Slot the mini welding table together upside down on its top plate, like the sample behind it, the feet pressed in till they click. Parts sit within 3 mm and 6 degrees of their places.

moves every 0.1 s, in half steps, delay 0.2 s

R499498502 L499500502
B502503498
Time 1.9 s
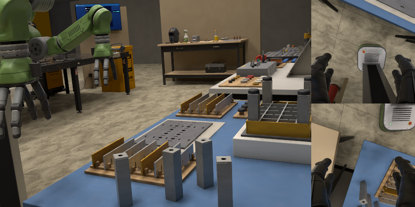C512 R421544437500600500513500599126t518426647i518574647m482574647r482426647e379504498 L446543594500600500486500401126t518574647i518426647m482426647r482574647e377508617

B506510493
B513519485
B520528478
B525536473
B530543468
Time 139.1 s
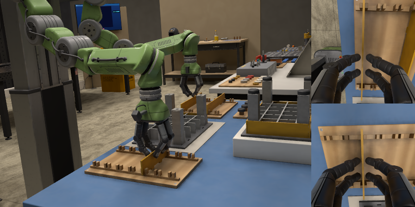C512 R492580476500600500411500546009t519487646i518513647m482512646r482487646e433509524 L538574649500600500589500454010t519513647i518487646m482488646r482513647e461517648

Rt500504500i500495500m500496500
Rt500504500i500495500m500496500r500504500
Rt499500500i500495500m500495500r500504500
R498498501t500499500i500499499m500495500r500505500
R498494501t500513494i500481490m500483491r500517491
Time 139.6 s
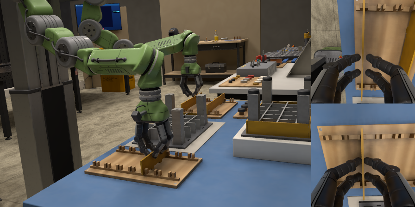C512 R492580476500600500411500546002t519491647i518509647m482509647r482490646e433509525 L538574649500600500589500454010t519513647i518487646m482488646r482513647e461517648

R498486501t500526485i500466476m500468478r500534477
R498464501t500534477i500456464m500457464r500544463
R498436501500498500500m500458465r500543465
R499406506500488500500r500542466
R498388516500474500500t500531479
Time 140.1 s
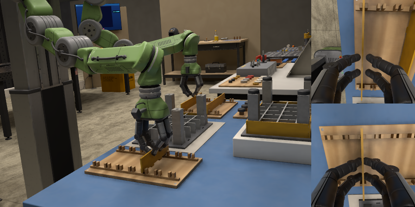C512 R492577476500600500411500546000t518493646i518506646m482506646r482493646e433509525 L538574649500600500589500454010t519513647i518487646m482488646r482513647e461517648

R499390536500454500500
R501404557501438502500
R501430575501432502500
R500456585501430502500
R501478590501430502500
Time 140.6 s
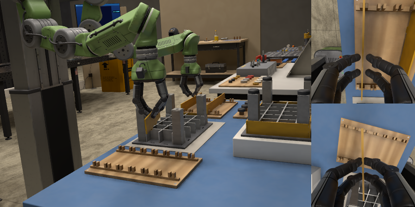C512 R493551483501600500401501515000t518493645i518506646m482506646r482493645e431502529 L538574649500600500589500454010t519513647i518487646m482488646r482513647e461517648

R502492592501430502500
R500506593501430502500
R500518588501432502500
R499532577501438502500
R500548562502444499500
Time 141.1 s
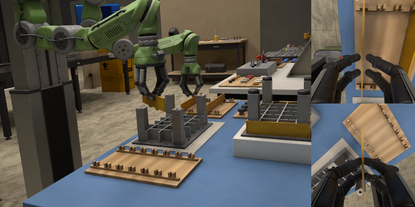C512 R493546507500600499412500452000t518493645i518506646m482506646r482493645e426500542 L538574649500600500589500454010t519513647i518487646m482488646r482513647e461517648

R502570539502448499500
R501590521502452499500 L497500499
R503596512502468499500 L498504501
R503592512502486499500 L499512503
R501574509 L498522504
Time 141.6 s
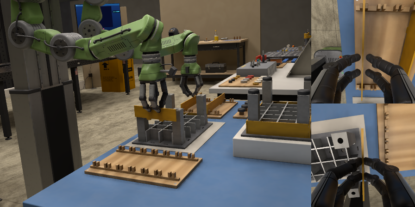C512 R494562521500600500449500414000t518493645i518506646m482506646r482493645e422507548 L538575649500600500589500454010t519513647i518487646m482488646r482513647e461517648

R502548506499500498500 L497528502
R499524503 L497518499
L497504499
hold
R497496499
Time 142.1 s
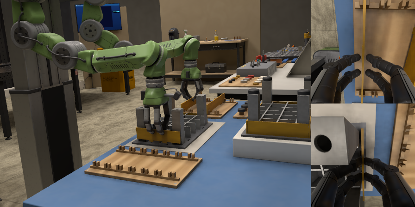C512 R495580523499600500454500411000t518493645i518506646m482506646r482493645e423513549 L538580650500600500589500454010t519513647i518487646m482488646r482513647e461518648

hold
R500498504
R503500508500498500500
R503500508498498501500
R501500509
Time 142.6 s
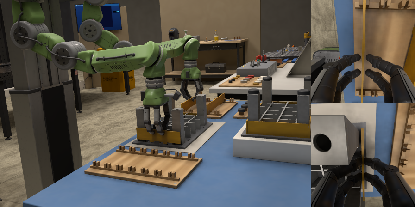C512 R496580524500600500454500411000t518493645i518506646m482506646r482493645e422513549 L538580650500600500589500454010t519513647i518487646m482488646r482513647e461518648

R500502507
R497504502
R496504498
R494502494
hold
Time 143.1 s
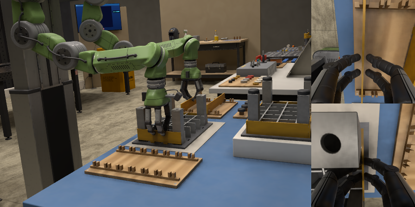C512 R496581525499600499455499411000t518493645i518506646m482506646r482493645e423514549 L538580650500600500589500454010t519513647i518487646m482488646r482513647e461518648

hold
R498500501
R499500503
R499504503
R498506501
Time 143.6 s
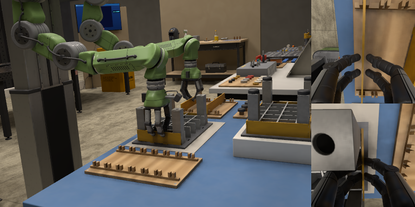C512 R496582525499600499455499411000t518493645i518506646m482506646r482493645e423514549 L538580650500600500589500454010t519513647i518487646m482488646r482513647e461518648

R498504501
hold
hold
R498500501t500519489i500471482m500472482r500529482 L499502498t500495500i500504500m500504500r500495500
R498498501t500503499i500494498m500494498r500506498 Li500505500
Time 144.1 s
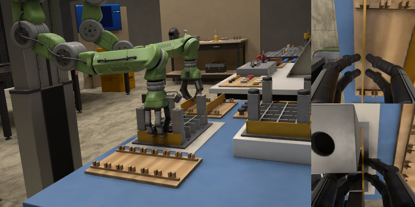C512 R496583525500600499455499411000t518494645i518506646m482506646r482493645e423514549 L538580650500600500589500454010t519513647i518487646m482488646r482513647e461518648

R497496499500500500500t500499500i500501500m500501500r500499500 L498502501t500495500m500504500r500494500
R497492499t500499500i500501500m500501500r500499500 L498500501t500495500i500505500m500505500r500494500
R498468501t500499499i500501499m500501499r500499499 Lt500494498i500508497m500508497r500491497
R500436500t500498499i500501499m500501499r500499499 Lt500482490i500527485m500526485r500474484
R497404499i500502500m500502500 L497494502t500471480i500541469m500540470r500460469
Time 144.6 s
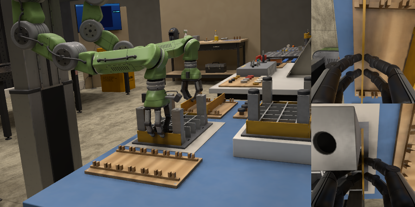C512 R496581525500600499455499411002t518491646i518509647m482509647r482490646e423514549 L538580650500600500589500454001t519508647i518491647m482491647r482508648e461518648

R494386499t500498501i500504501m500504501r500497501 L498484501t500469477i500544463m500544464r500457463
R485392488501510502500t500498501 L499458498i500543464m500543465r500458465
R471408473501522502500 L496430498
R445430447501542502500m500502500 L494400490t500471479r500459466
R421448422501562502500i500501500r500499500 L485380476
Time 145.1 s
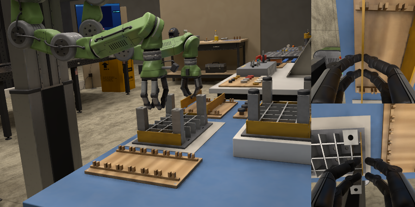C512 R495555523501600499451499413007t518488646i518512647m482511646r482488646e422506549 L538575650500600500589500454000t519505645i518492646m482492646r482505646e461517648

R408466409501574502500 L469384448
R404482407500582500500 L456404421
R404492407500586500500t500499500 L446434401501500502500
R403496405501588502500 L439460390
R405500404499586503500 L435480385e465486482
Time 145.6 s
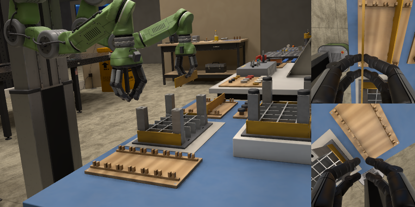C512 R473545502501600499409501459009t518488646i518513647m482513646r482487646e413503545 L531548637501600500589499454000t519505645i518492646m482492646r482505646e457508646

R407500407499582503500 L435490385
R412500414499570503500 L433496384
R418500424501558502500 L431498385
R436500441498542501500 L428498387e488498481
R455500460498526501500 L426498388e491496479
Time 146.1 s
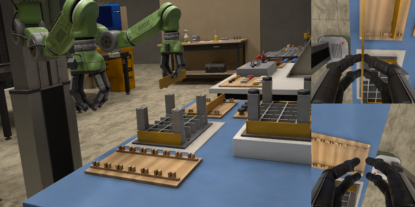C512 R449545478501600500404500530010t518487646i518513647m482513646r482487646e406504539 L514545606501600501589500454000t519505645i518492646m482492646r482505646e449506641

R475498480498512501500 L424504392e494498475
R492498495 L423512395e496500472
L431526404
L441542416
L465564446
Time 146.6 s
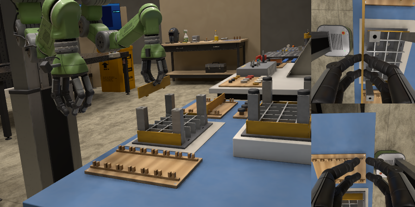C512 R441545470500600500411500545010t518487646i518513647m482513646r482487646e405504535 L494548577501600501589500454000t519505645i518492646m482492646r482505646e447506635

L488582474
L503596491
L509600496
L509582499
L506554498
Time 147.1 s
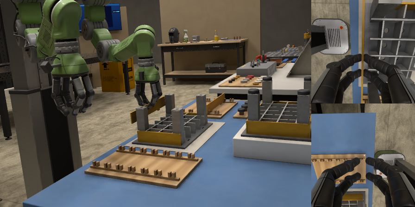C512 R442545470500600500411500545010t518487646i518513647m482513646r482487646e405505535 L489569566500600502589501454000t519505645i518492646m482492646r482505646e447516630

L503526498
L500506500
hold
hold
hold
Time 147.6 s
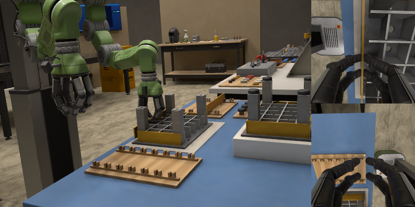C512 R442545470500600500411500545010t518487646i518513647m482513646r482487646e405505535 L490580565500600501589500454000t519505645i518492646m482492646r482505646e448521629

hold
L500498504
R500498504
hold
L499496503
hold
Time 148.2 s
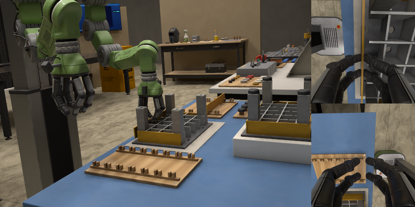C512 R442545470500600500411500545010t518487646i518513647m482513646r482487646e405505535 L490580565500600500589500454000t519505645i518492646m482492646r482505646e447521630

hold
L501498502
L503498501501500502500
L504498500
L506498498501500502500
L508498497
L508498497499500503500
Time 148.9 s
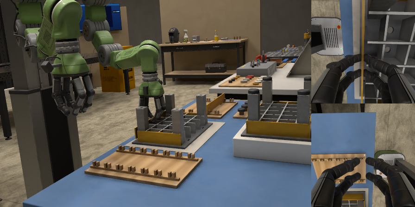C512 R442545470500600500411500545010t518487646i518513647m482513646r482487646e405505535 L491580565499600501589501454000t519505645i518492646m482492646r482505646e448521629

L504500500
L501502502
L498502504
L494500506
L493498507
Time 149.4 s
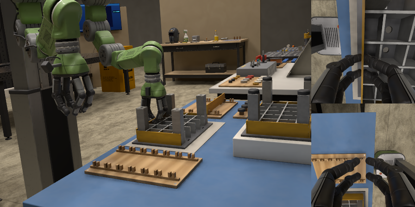C512 R442545470500600500411500545010t518487646i518513647m482513646r482487646e405505535 L492581564498600501589503454000t519505645i518492646m482492646r482505646e450520627

L496498505
L501498502t500472480i500544464m500543465r500459467
L503500501
L504504500
L501508502
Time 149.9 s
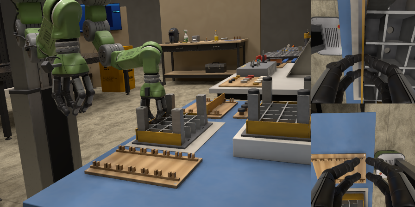C512 R442545470500600500411500545010t518487646i518513647m482513646r482487646e405505535 L492582565498600501589503454000t519505645i518492646m482493645r482505646e449521628

R499498503 L499510503
hold
hold
L498498504t500476485i500537473m500537474r500465475
Lt500490495i500516492m500516492r500485492
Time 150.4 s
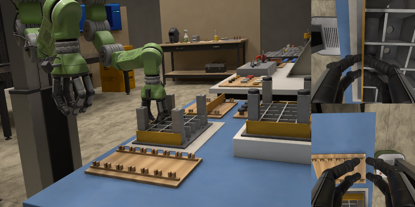C512 R442545470500600500411500545010t518487646i518513647m482513646r482487646e405505535 L492583565498600501589503454000t519505645i518493646m482493645r482506646e450521627

L499496503t500501500i500500501m500500501r500500501
L499490503t500501500i500499500m500499500r500501500
L499466503t500501500i500498500m500498500r500501500
L499436503t500501499i500499499m500499499r500501499
L498408501t500502499i500498499m500498499r500501499
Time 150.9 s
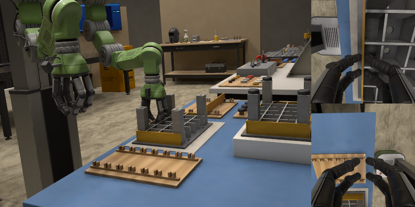C512 R442545470500600500411500545010t518487646i518513647m482513646r482487646e405505535 L492582565497600501589503454002t519508646i518490647m482490647r482508647e450521628

L499396503t500503500i500498500m500498500r500504500
L509408511t500503501i500498500r500504500
L522430524t500503502i500498501m500498501
L550452551t500502501
R499498503 L573468577
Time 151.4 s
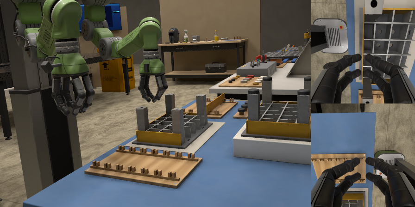C512 R442545470500600500411500545010t518487646i518513647m482513646r482487646e405504535 L494558566498600500589502454006t519511646i518488646m482489646r482511646e450513627

L587482591
L593490597502500499500
L593496597
L592498595501500497500
L594498594
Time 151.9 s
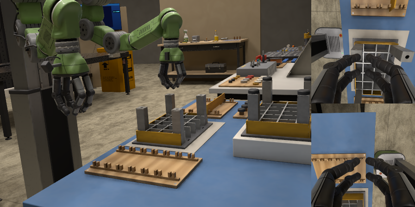C512 R442545471500600500411500545010t518487646i518513647m482513646r482487646e405504535 L515552587497600501589503454009t519512646i518487647m482487646r482512646e456508631

L593500597501500497500
L593500597e553482516
L593502597500500496500e557480518
L592510595
L590524592
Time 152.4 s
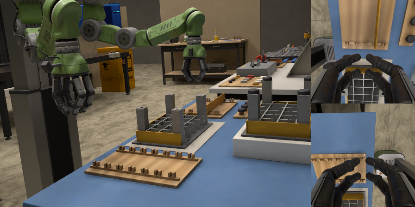C512 R442545471500600500411500545010t518487646i518513647m482513646r482487646e405504535 L541552612498600500589502454009t519512646i518487647m482487646r482512646e468504636

L583548585
L570572572
L546584549
L523584525
L506568510
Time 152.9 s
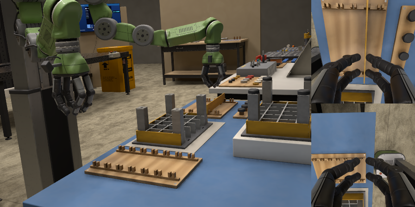C512 R442545471500600500411500545010t518487646i518513647m482513646r482487646e405504535 L563565634498600500589502454009t519512646i518487647m482487646r482512646e486502642

L499546503
L499530498
L499520498501500497500
L499510498
hold
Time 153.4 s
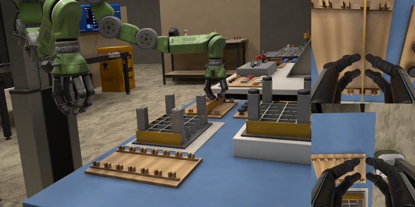C512 R442545471500600500411500545010t518487646i518513647m482513646r482487646e405504535 L565579636499600500589501454009t519512646i518487647m482487646r482512646e489506643

hold
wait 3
L496498500
hold
hold
hold
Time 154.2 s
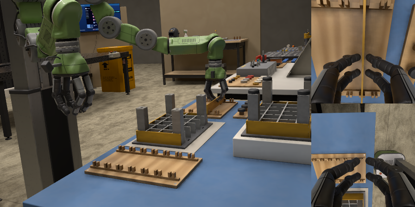C512 R442545471500600500411500545010t518487646i518513647m482513646r482487646e405504535 L565580636500600500589500454009t519512646i518487647m482487646r482512646e488507643

Lt500495500i500505500m500505500r500496501
L498502501
Lt500495500i500506500m500505500r500496500
Li500506500m500505500r500494500
Lt500494497i500510496m500509496r500490496
Lt500481489i500527483m500527484r500473484
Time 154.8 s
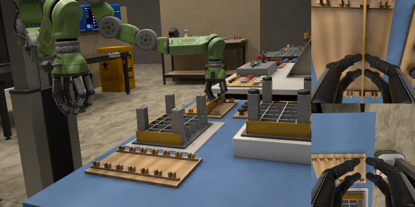C512 R442545471500600500411500545010t518487646i518513647m482513646r482487646e405504535 L565580636500600500589500454002t519509647i518491647m482491647r482509647e489507643

L497494499t500470480i500541468m500540469r500459468
L498484501t500468477i500543463m500543464r500456463
L500458500t500469478i500543464m500542465r500457465
L497430499m500542466
L495398489r500458466
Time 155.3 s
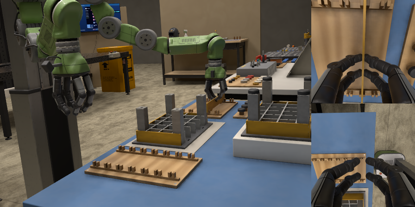C512 R442545471500600500411500545010t518487646i518513647m482513646r482487646e405504535 L565579636500600500589500454000t519506645i518493646m482493646r482506646e488507643

L490380473
L480386444
L472406416
L465434394
L461460380
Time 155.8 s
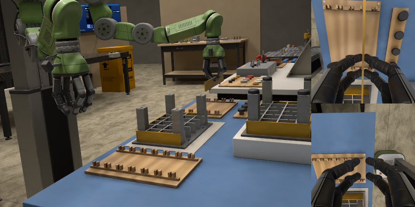C512 R442545471500600500411500545010t518487646i518513647m482513646r482487646e405504535 L562552627501600500589499454000t519506645i518493646m482493646r482506646e486500641

L459480374
L459490374
L458494375
L458494375
L458496375
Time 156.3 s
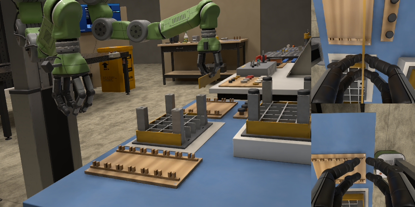C512 R442545471500600500411500545010t518487646i518513647m482513646r482487646e405504535 L552545594500600501589500454000t519506645i518493646m482493646r482506646e483497627

L459498377
L459502377
L458510379e498480435
L462526389
L468542406
